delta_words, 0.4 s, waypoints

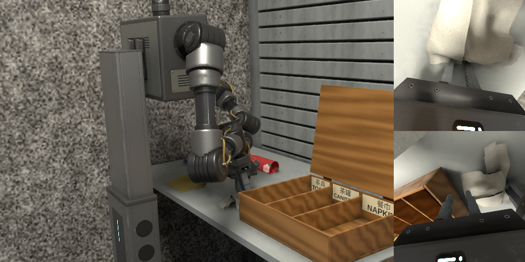R 142 545 1555, 23 97 -7, -30 14 94, 30. L 147 623 1707, 1 100 -3, -93 0 -36, 26. Base. Camera 639, -1 21 98, 100 6 0

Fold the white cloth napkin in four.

R right 0 L down 5 B500500500
